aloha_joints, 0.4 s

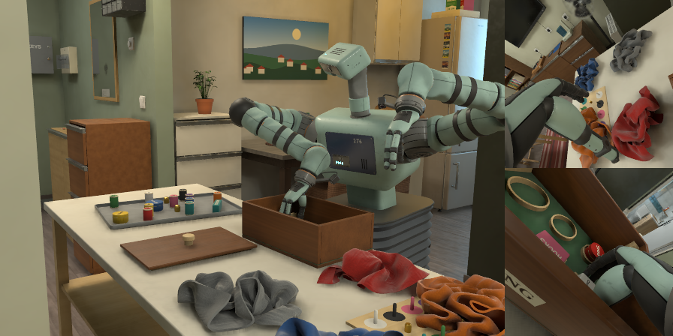R joints 116 29 -98 117 93 -100 156, 442 30 36, -1 0 -100, 99 -12 -1, 25, tips 12 19 104, 17 56 105, 4 57 105. L joints 118 102 -83 110 113 -92 79, 519 385 262, 0 0 -100, -96 -27 0, 81, tips 13 10 103, 18 -89 104, 3 -90 105. Torso joints 163. Base. Camera 1515 948 442, -69 -70 -17, -71 70 0
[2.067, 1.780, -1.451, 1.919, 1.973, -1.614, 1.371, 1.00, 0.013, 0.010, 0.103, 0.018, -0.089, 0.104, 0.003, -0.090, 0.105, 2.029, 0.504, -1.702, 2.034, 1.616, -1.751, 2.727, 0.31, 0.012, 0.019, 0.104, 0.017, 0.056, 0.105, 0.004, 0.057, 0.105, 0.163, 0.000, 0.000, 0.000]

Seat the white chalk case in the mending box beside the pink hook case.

[2.067, 1.780, -1.451, 1.919, 1.973, -1.614, 1.371, 1.00, 0.013, 0.010, 0.103, 0.018, -0.089, 0.104, 0.003, -0.090, 0.105, 2.029, 0.504, -1.702, 2.034, 1.616, -1.751, 2.727, 0.39, 0.012, 0.016, 0.104, 0.017, 0.060, 0.105, 0.004, 0.061, 0.105, 0.163, 0.000, 0.000, 0.000]
